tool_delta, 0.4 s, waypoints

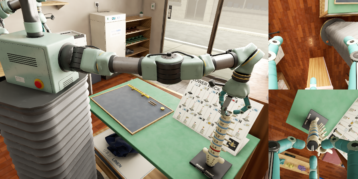R 396 447 625, -2 100 0, 74 2 67, 38, tips 0 -28 133, 24 13 133, -23 13 133. L -578 324 1207, 0 100 0, 94 0 -34, 142, tips 0 82 147, 71 -41 147, -71 -41 147. Base. Camera 778, 2 49 87, 100 -3 0

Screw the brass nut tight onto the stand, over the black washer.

R565503461499498470500t500500500i500500500m500500500 L500499500500500500500 B500500500
